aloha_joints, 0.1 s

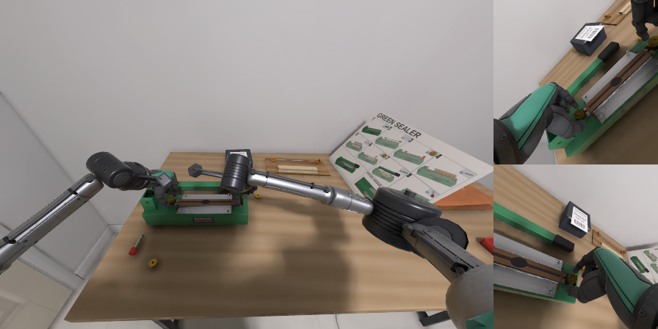R joints 69 33 -71 111 30 -101 87, 510 -80 86, 0 0 -100, 93 -38 0, 15, tips 15 25 125, 15 68 125, 6 43 74, -10 40 66, -21 39 60. L joints 51 42 -43 108 46 -74 24, 549 138 87, 0 0 -100, -93 38 0, 15, tips 15 -26 124, 15 -68 125, 6 -44 74, -10 -40 66, -21 -39 60. Torso joints 230. Base. Head -12 29. Camera 152 -18 496, 78 -18 -60, -20 -98 3
[0.885, 0.739, -0.754, 1.879, 0.799, -1.294, 0.414, 0.16, 0.015, -0.026, 0.124, 0.015, -0.068, 0.125, 0.006, -0.044, 0.074, -0.010, -0.040, 0.066, -0.021, -0.039, 0.060, 1.206, 0.568, -1.233, 1.941, 0.532, -1.771, 1.519, 0.16, 0.015, 0.025, 0.125, 0.015, 0.068, 0.125, 0.006, 0.043, 0.074, -0.010, 0.040, 0.066, -0.021, 0.039, 0.060, 0.230, 0.000, 0.000, 0.000, -0.204, 0.503]

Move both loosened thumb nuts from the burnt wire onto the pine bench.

[0.882, 0.738, -0.756, 1.876, 0.795, -1.289, 0.414, 0.16, 0.015, -0.026, 0.124, 0.015, -0.069, 0.125, 0.006, -0.044, 0.074, -0.010, -0.040, 0.065, -0.021, -0.039, 0.060, 1.203, 0.566, -1.236, 1.937, 0.528, -1.766, 1.521, 0.16, 0.015, 0.025, 0.125, 0.015, 0.068, 0.125, 0.006, 0.043, 0.074, -0.010, 0.040, 0.065, -0.021, 0.039, 0.060, 0.230, 0.000, 0.000, 0.000, -0.204, 0.503]
